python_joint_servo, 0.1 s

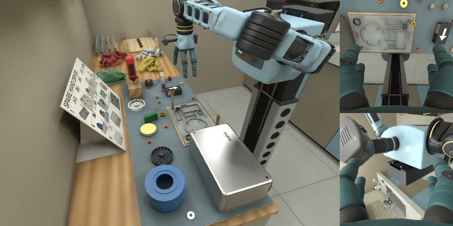R joints 124 34 10 106 -29 114 60, 35 -225 1434, 9 81 -58, -6 -57 -82, 112, tips 19 -66 131, 19 66 131, -19 66 131, -19 -66 131. L joints 111 16 -90 93 -69 95 -12, 411 -7 1123, 0 0 -100, 0 -100 0, 112, tips 19 66 131, 19 -66 131, -19 -66 131, -19 66 131. Torso joints 722. Base. Camera 655 659 1440, -20 -76 -62, -96 28 -3
right.servo_j([2.160, 0.587, 0.174, 1.858, -0.503, 1.985, 1.050])
right.gripper.move(0.112)
right.move_thumb(0.019, -0.066, 0.131)
right.move_index(0.019, 0.066, 0.131)
right.move_middle(-0.019, 0.066, 0.131)
right.move_ring(-0.019, -0.066, 0.131)
left.servo_j([1.943, 0.279, -1.568, 1.632, -1.206, 1.654, -0.202])
left.gripper.move(0.112)
left.move_thumb(0.019, 0.066, 0.131)
left.move_index(0.019, -0.066, 0.131)
left.move_middle(-0.019, -0.066, 0.131)
left.move_ring(-0.019, 0.066, 0.131)
torso.move(0.722)
base.move(0.000, 0.000, 0.000)

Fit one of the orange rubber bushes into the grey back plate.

right.servo_j([2.085, 0.686, -0.106, 1.918, -0.671, 1.983, 1.043])
left.servo_j([1.943, 0.278, -1.568, 1.630, -1.206, 1.654, -0.203])
